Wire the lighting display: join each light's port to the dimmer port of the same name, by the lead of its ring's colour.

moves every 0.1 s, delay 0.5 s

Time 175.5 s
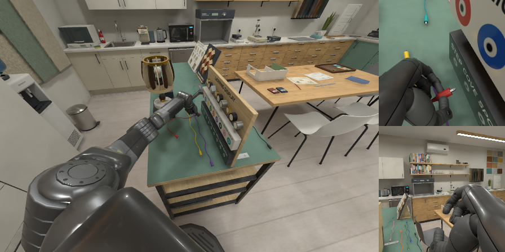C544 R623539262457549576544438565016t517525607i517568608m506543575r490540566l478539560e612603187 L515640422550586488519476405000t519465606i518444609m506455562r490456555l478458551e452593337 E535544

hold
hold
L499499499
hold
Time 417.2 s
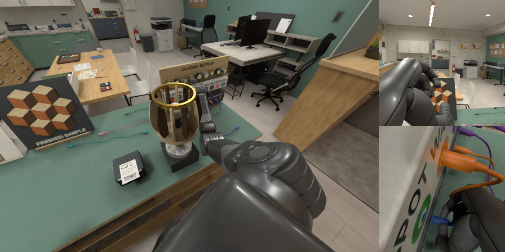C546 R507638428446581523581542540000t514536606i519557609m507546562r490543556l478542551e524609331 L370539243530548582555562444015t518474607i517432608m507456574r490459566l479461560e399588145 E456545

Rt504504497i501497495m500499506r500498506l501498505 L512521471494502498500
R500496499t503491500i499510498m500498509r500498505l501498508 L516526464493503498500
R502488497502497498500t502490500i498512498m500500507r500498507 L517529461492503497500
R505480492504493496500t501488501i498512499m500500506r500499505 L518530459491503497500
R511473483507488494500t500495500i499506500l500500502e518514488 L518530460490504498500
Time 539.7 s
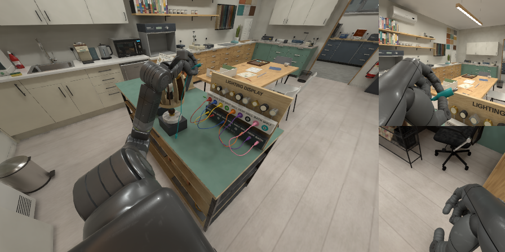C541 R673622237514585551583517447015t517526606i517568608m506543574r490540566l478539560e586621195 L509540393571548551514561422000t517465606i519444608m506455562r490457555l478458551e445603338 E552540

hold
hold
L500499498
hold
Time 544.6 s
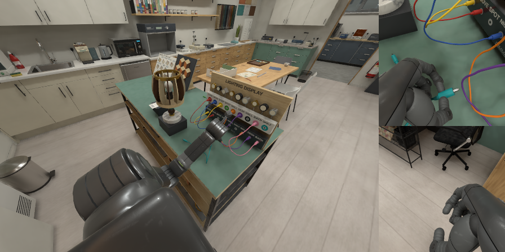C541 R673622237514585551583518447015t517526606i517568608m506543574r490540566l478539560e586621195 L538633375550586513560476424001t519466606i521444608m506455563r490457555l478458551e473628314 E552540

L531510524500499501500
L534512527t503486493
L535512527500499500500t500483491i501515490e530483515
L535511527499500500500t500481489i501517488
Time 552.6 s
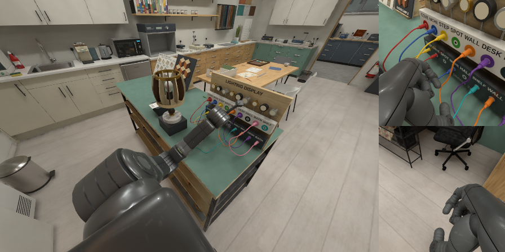C541 R673622237514585551583518447015t517526606i517568608m506543574r490540566l478539560e586621195 L549605384556581518521507402015t517474606i517432608m506457574r490459565l479461559e469618329 E552540

L464457482510518494500
L460461481509518494500
L459465480508517493500
L459466479508518493500
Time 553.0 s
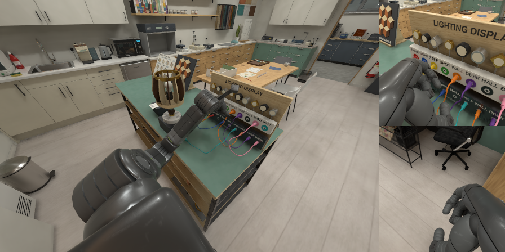C541 R673623237514585551583518447015t517526606i517568608m506544574r490540566l478539560e586621195 L545583382564576515499521402015t517474606i517432608m506457574r490459565l479461559e463612335 E552540

L459467479508518492500
L460467480507518492500
L460467481506518492500
L460467481506518492500
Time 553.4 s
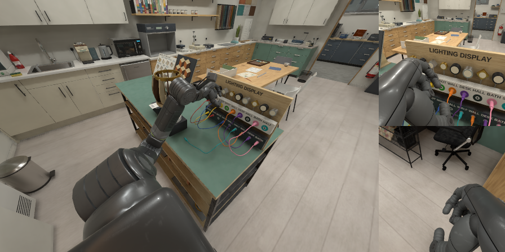C541 R673623237514585551583518447015t517526606i517568608m506543574r490540566l478539560e586621195 L531567375572569508478534408015t517474606i517432608m506457574r490459565l479461559e451610334 E552540

L460467480506519491500
L461467480505519491500
L465471482505517492500
L473477486503513494500
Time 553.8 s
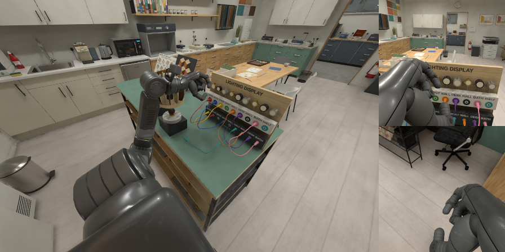C541 R673622237514585551583518447015t517526606i517568608m506543574r490540566l478539560e586621195 L515554367580560497462546420015t517474606i517432608m506457574r490459565l479461559e447610333 E552540

L484486491502508496500
L493493496500504499500
L499498499500502500500
hold
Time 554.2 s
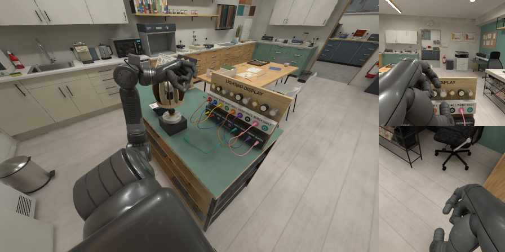C541 R673622237514585551583517447015t517526606i517568608m506543574r490540566l478539560e586621195 L500541359584552482450558435015t517474606i517432608m506457574r490459565l479461559e446606336 E552540

L501499499
hold
hold
L501499499
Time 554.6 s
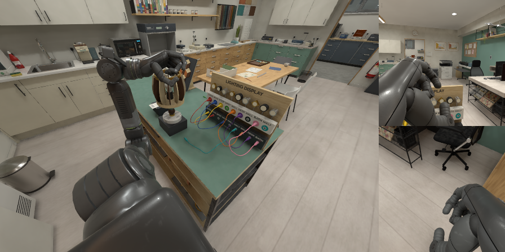C541 R673622237514585551583517447015t517526606i517568608m506543574r490540566l478539560e586621195 L494536356584548475447562442015t517474606i517432608m506457574r490459565l479461559e446604338 E552540

L502498499
hold
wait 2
B500502500
B500508500
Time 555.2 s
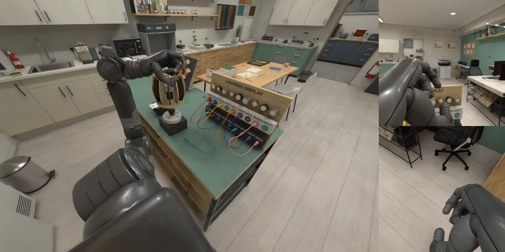C541 R673622237514585551583517447015t517526606i517568608m506543574r490540566l478539560e586621195 L494536356584548474446562442015t517474606i517432608m506457574r490459565l479461559e446604338 E552540

L500500499 B499517500
B499526500
B499535501
B499542501
B498549501
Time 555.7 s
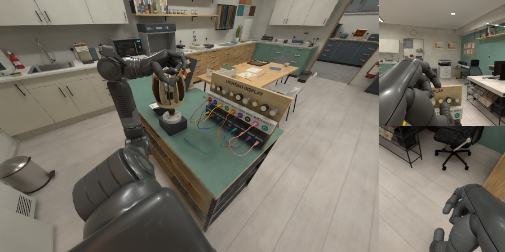C541 R673623237514585551583518447015t517526606i517568608m506543574r490540566l478539560e586621195 L494535356584549474446562442015t517474606i517432608m506457574r490459565l479461559e445604339 E552540

B498554501
B498559501
B498561501
L500499500 B498564501
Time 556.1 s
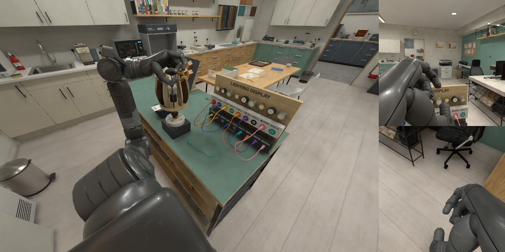C541 R673623238514585551583518447015t517526606i517568608m506543574r490540566l478539560e586621195 L494536356584548474447562442015t517474606i517432608m506457574r490459565l479461559e446604339 E552540

B498562501
B498562501
B498560501
B498556501
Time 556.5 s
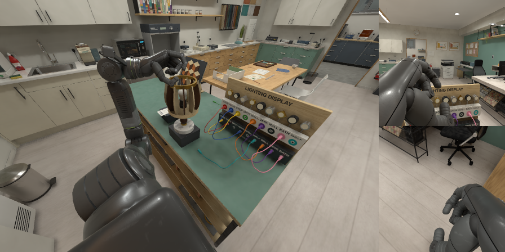C541 R673623237514585551583518447015t517526606i517568608m506544574r490540566l478539560e586621195 L494536356584549474446562442015t517474606i517432608m506457574r490459565l479461559e446604339 E552540

B498550501
B498545501
B499538501
B499530500
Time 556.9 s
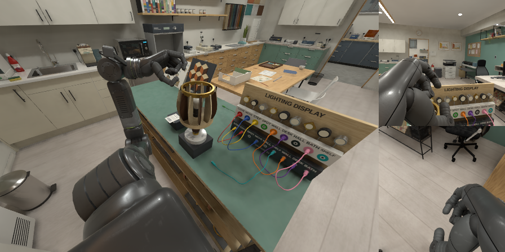C541 R673622237514585551583517447015t517526606i517568608m506544574r490540566l478539560e587621194 L494536356584548474447562442015t517474606i517432608m506457574r490459565l479461559e446604338 E552540

B499522500
B499512500
hold
hold
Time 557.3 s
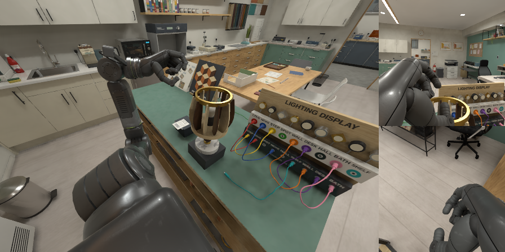C541 R673622237515585550583517447015t517526606i517568608m506543574r490540566l478539560e587621194 L495536355584548474447562442015t517474606i517432608m506457574r490459565l479461559e447604337 E552540

hold
hold
hold
hold
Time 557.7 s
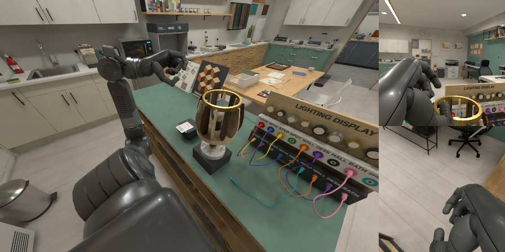C541 R674622236515585550583517447015t517526606i517568608m506543574r490540566l478539560e587621193 L495536355584548474447562442015t517474606i517432608m506457574r490459565l479461559e447604337 E552540

hold
hold
hold
E496501
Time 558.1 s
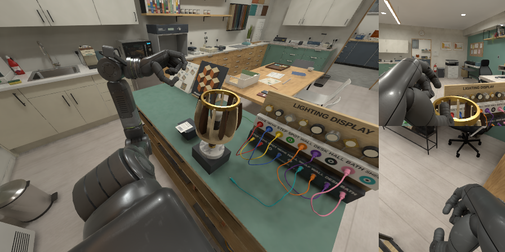C541 R673623237514585551583518447015t517526606i517568608m506544574r490540566l478539560e586621195 L494536356584548474446562442015t517474606i517432608m506457574r490459565l479461559e446604338 E552540

E476503
E446507
E410511
E381514
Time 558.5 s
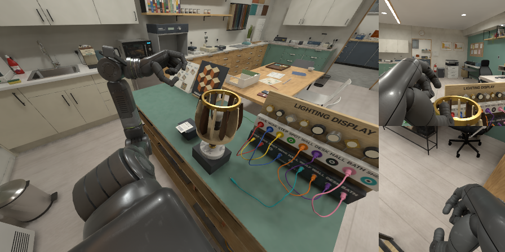C541 R673622237514585551583517447015t517526606i517568608m506543574r490540566l478539560e586621195 L494536356584548474446562442015t517474606i517432608m506457574r490459565l479461559e446604338 E552540

E363516
E358517
E368516
E392513
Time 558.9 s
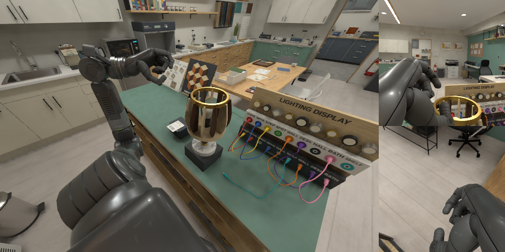C542 R669622268505585552591517463015t517526606i517568608m506544574r490540566l478539560e591620211 L472535353587548489458562434015t517474606i517432608m506457574r490459565l479461559e428603327 E542541

E428508
hold
hold
hold
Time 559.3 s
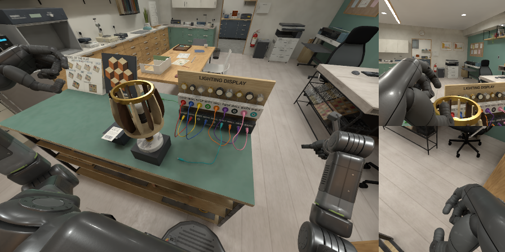C546 R619621355476585547597517519015t517526606i517568608m506544574r490540566l478539560e586619265 L408534319578548539501562421015t517474606i517432608m506457574r490459565l479461559e385602273 E509545

hold
hold
hold
R499500499
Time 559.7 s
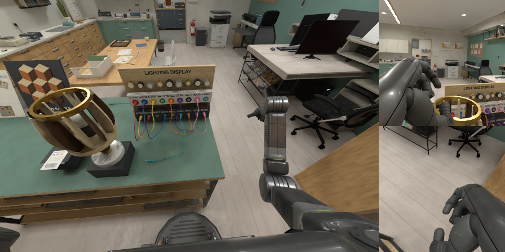C548 R585620381465585539589517542015t517526606i517568608m506544574r490540566l478539560e575618285 L389533294567548557520562424015t517474606i517432608m506457574r490459565l479461559e378601244 E495547

R490500495500498500500
R478501489500495499500
R464502483501491499500
R455504479501489499500
R450504476501488499500
R449503476501488499500e495511482
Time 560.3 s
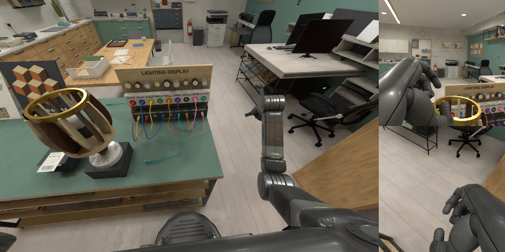C548 R583620381465585539589517543015t517526606i517568608m506544574r490540566l478539560e574619285 L389533294566548557520562424015t517474606i517432608m506457574r490459565l479461559e378601243 E494547

R448504476501488499500e503508483
R450504476501488499500e500507485
R449504476501488499500e500506488
R449504476501488499500e501504491
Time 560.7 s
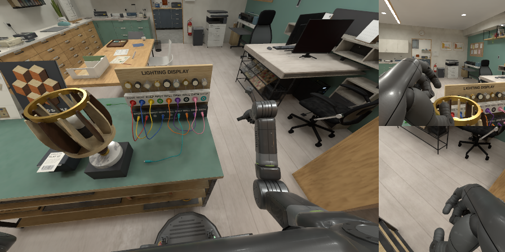C548 R567621373461585535583515554015t517526606i517568608m506544574r490540566l478539560e569624279 L389533294566548557520562424015t517474606i517432608m506457574r490459565l479461559e378601243 E494547

R449504477501488499500e498504492
R449504477501488499500e498502495
R449504477501488499500e498501498
R450504476501488499500e497501499
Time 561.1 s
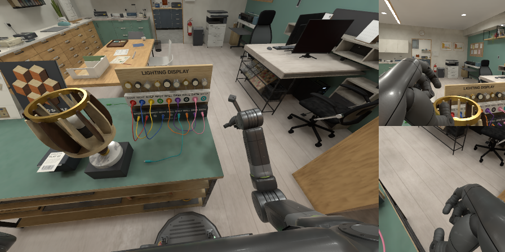C548 R546623364458586530573512567015t517526606i517568608m506544574r490540566l478539560e569627273 L389533294566548557520562424015t517474606i517432608m506457574r490459565l479461559e378601244 E494547

R450503477501488500500e498499503
R449503476501488500500e494499504
R449504477501488500500e493498508
R449504477501488500500e492496511
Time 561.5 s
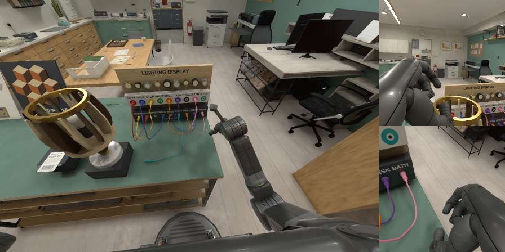C548 R525625354456586525562510578015t517526606i517568608m506544574r490540566l478539560e569628271 L389533294566548557520562424015t517474606i517432608m506457574r490459565l479461559e379601244 E494547

R450503477501488499500e494493517
R449503477502488499500e488494514
R450504477502488500500e479499508
R449504477501488500500e473501502
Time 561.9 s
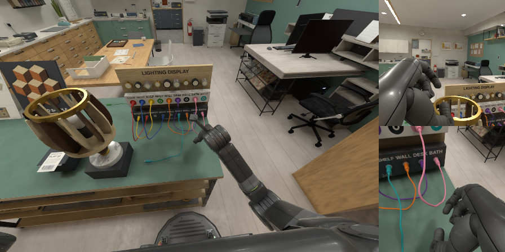C548 R505626345453586519549508587015t517526606i517568608m506544574r490540566l478539560e566628272 L389533294566548557520562424015t517474606i517432608m506457574r490459565l479461559e379601244 E494547

R449503476501488500500e470501501
R449502476502488500500e470499501
R450506477502488500500e471500500
R451509479502488500500e471499499
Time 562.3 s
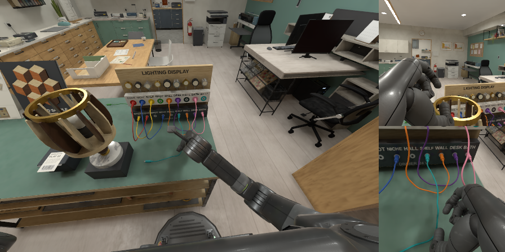C548 R484628335452587513534505594015t517526606i517568608m506544574r490540566l478539560e562626277 L389534294566548557520562424015t517474606i517432608m506457574r490459565l479461559e379601244 E494547

R455519485501488500500e479498501
R463527493501489500500e492493510
R479530502501491501500e503493512
R492526507501493501500e508496508
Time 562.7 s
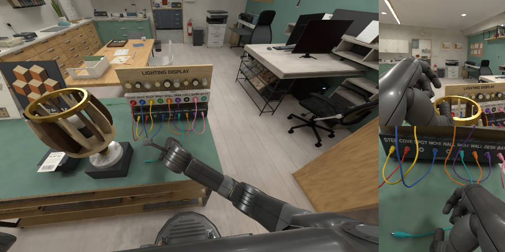C548 R464630326451587507519502598015t517526606i517568608m506544574r490540566l478539560e550626278 L389533294566548557521562424015t517474606i517432608m506457574r490459565l479461559e379601244 E494547

R501516507e507500503
hold
hold
hold
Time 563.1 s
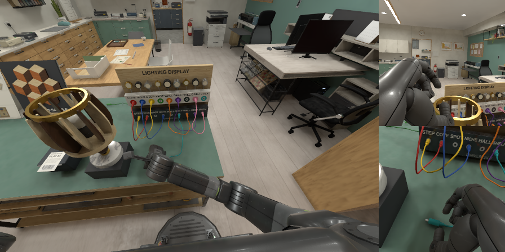C548 R449639322450587502504500600015t517526606i517568608m506544574r490540566l478539560e546624280 L389533294566548557521562424015t517474606i517432608m506457574r490459565l479461559e379601244 E494547

hold
hold
hold
hold
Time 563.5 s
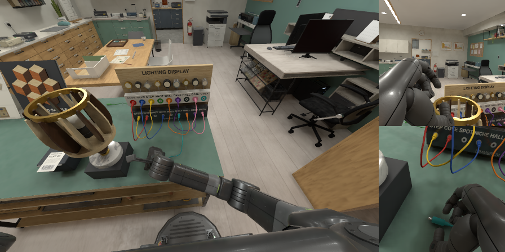C548 R449643323450587500501500600015t517526606i517568608m506544574r490540566l478539560e547624281 L389533294566548557520562424015t517474606i517432608m506457574r490459565l479461559e379601244 E494547

hold
R500505504
R499512508500499500500
R499518511
R500520511500498500500
R500517507
R501513503
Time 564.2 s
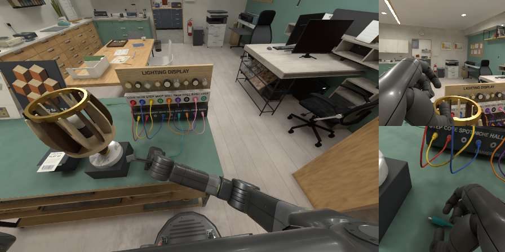C548 R449643323450586500501500600015t517526606i517568608m506543574r490540566l478539560e548624281 L389533294566548557520562424015t517474606i517432608m506457574r490459565l479461559e379601244 E494547

hold
R501502500
hold
hold
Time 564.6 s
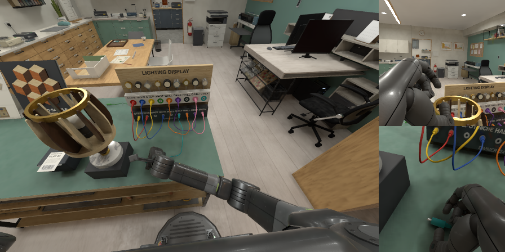C548 R448650327450587499499500600015t517526606i517568608m506544574r490540566l478539560e548624281 L389533294566548557520562424015t517474606i517432608m506457574r490459565l479461559e379601244 E494547

Rt500505500i500495500
hold
hold
Ri501495500
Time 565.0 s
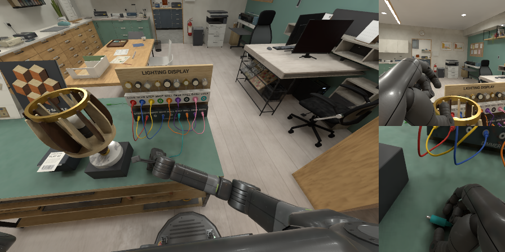C548 R448653327450587499499500600015t517526606i517568607m506544574r490540566l478539560e548624280 L389533294566548557520562424015t517474606i517432608m506457574r490459565l479461559e379601244 E494547

hold
Rt500501500i501495500
Rt500502500i500495500
Rt500503500i500495500
Rt499504500i500495500
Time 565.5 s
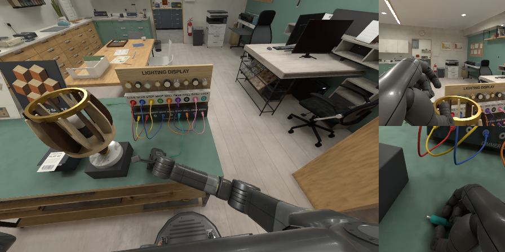C548 R448653327450587499499500600008t518531606i518563608m506543574r490540566l478539560e548624280 L389533294566548557520562424015t517474606i517432608m506457574r490459565l479461559e379601244 E494547

Rt500504498i501496498r500500499
Rt502513493i503488492m500500497r500500497l501501498
Rt503522486i505480485
Rt502520488i504481487m500500497r500500497l501501497
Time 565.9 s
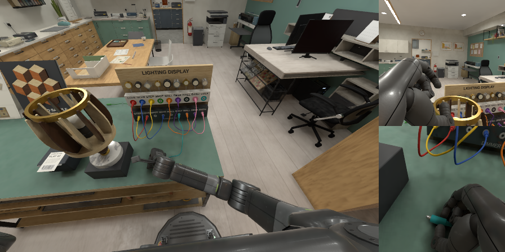C548 R448653327450587499499500600003t518532606i518558608m506543574r490540566l478539560e548624280 L389533294566548557520562424015t517474606i517432608m506457574r490459565l479461559e379601244 E494547

Rt501516492i503485491m500500497r500500497l501500497
Rt501511495i502489494m500500497
Rm500500497r500500497l500500498
Rt501512494i502488493m500500497r500500497l500500498
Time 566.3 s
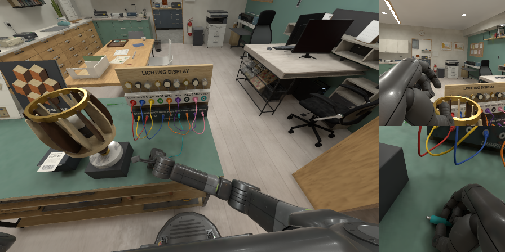C548 R448653327450587499499500600000t518534605i519556607m506544572r490540564l479539558e548624280 L389533294566548557520562424015t517474606i517432608m506457574r490459565l479461559e379601244 E494547

hold
Rm500500497r500501497l500501498
hold
Rm500500497l500501498
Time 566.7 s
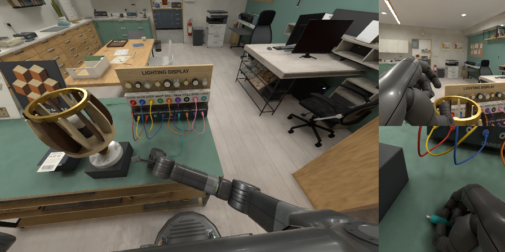C548 R448653327450587499499500600000t518535606i519556607m506544569r490540561l479540555e548624280 L389533294566548557520562424015t517474606i517432608m506457574r490459565l479461559e379601244 E494547

hold
R501498500500501500500m500501498r499501499l500501499
R501487500499504500500
R501473500498509500500e488495505
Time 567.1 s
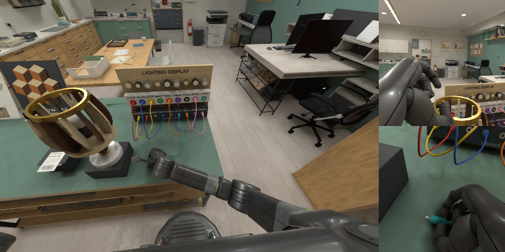C548 R448653327450587499499500600000t517535606i521556608m506544565r491541558l479541553e548624280 L389533294566548557520562424015t517474606i517432608m506457574r490459565l479461559e379601244 E494547

R500456500496514500500r500501499l500500499e482486519
R501447501495517499500t502514492i501486492e480476532
R510444507494519499500t502516490i501484490e485468540
R520449514494520500500t503519489i502482488e494464542
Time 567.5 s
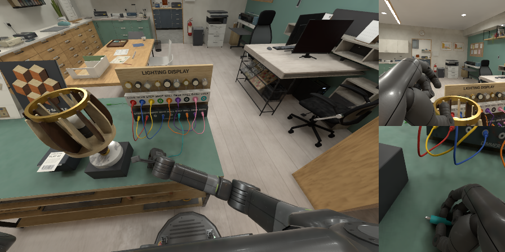C548 R448651327450587500501501600001t517535606i521556608m506544563r490542557l478542551e547624280 L389533294566548557520562424015t517474606i517432608m506457574r490459565l479461559e379601244 E494547

R533459523493520500500t503521487i504480486e508465539
R542470530493520501500t504523485i505478484e514475528
R546478534494519501500t504525482i505476481e517485517
R547483535494520501500t504524484i505478483e517490511
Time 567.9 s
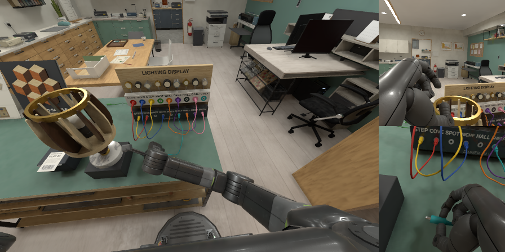C548 R449633328451587505522506597001t517535606i519556608m506545563r490543556l478542551e542617290 L389533294566548557521562424015t517474606i517432608m506457574r490459565l479461559e379601244 E494547

R547484535494520502500t502520488i504481487m500501499r500501499l500501499e522483516
R547485535494519502500t501515491i503485490m500501498e528474522
R547485535495519502500t501512493i503488492e533467524
R547484535495519503500e532465521
